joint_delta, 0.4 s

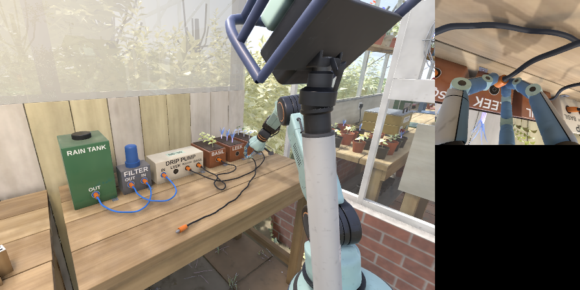R joints 48 28 83 46 43 -147, 503 -418 60, 55 -5 -83, 28 95 13, 7, tips 0 -25 145, 2 2 146, -7 1 147. Torso joints 134. Base. Camera -129 603 527, 61 -72 -32, -76 -65 1

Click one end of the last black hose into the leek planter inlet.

R488553452544498431536t500532481i463478457m541479455 B500500500
